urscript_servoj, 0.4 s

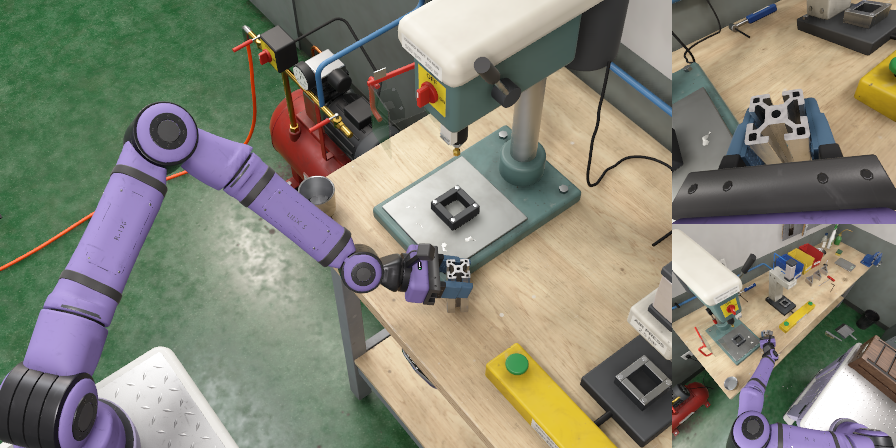R joints 51 74 -56 109 29 -33 -138, 109 -784 968, -56 -79 -25, -82 58 1, 40. Camera -591 -168 2462, 51 -28 -81, -57 -82 -9
servoj([0.8821, 1.2879, -0.9834, 1.9030, 0.5032, -0.5713, -2.4025])
rq_move(147)

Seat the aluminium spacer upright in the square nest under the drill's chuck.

servoj([0.8655, 1.1964, -1.0236, 1.9328, 0.4162, -0.5493, -2.4042])
rq_move(174)
